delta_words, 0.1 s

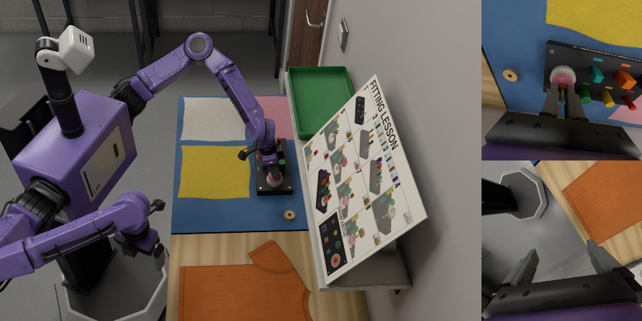R -235 1116 642, -1 100 0, 92 1 -38, 94. L 142 1287 1080, 26 96 1, -5 0 100, 17. Base. Camera 1367, 1 75 66, 100 -2 0

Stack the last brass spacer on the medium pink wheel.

R right 0 L left 1 tipaway 0 open 35
